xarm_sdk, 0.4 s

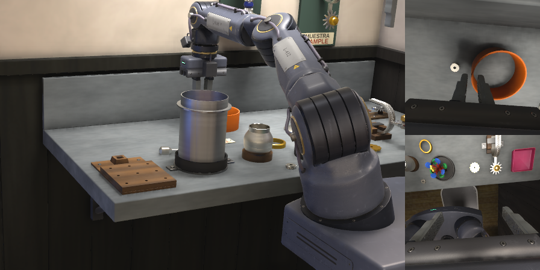R 306 -189 327, 0 0 -100, 0 -100 0, 110. L 685 113 67, 0 0 -100, -1 -100 0, 18. Base. Camera -792 911 499, 84 -46 -29, -46 -88 6
right.set_servo_cartesian([305.6, -189.4, 327.4, 180.0, 0.1, 0.0])
right.set_gripper_position(850)
left.set_servo_cartesian([684.8, 113.3, 67.4, -179.8, 0.2, -0.3])
left.set_gripper_position(138)
base.move(0.0, 0.0, 0.0)

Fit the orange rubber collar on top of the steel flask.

right.set_servo_cartesian([305.8, -189.3, 327.3, 179.9, 0.1, 0.0])
left.set_servo_cartesian([685.5, 113.6, 54.6, -179.8, 0.2, -0.3])
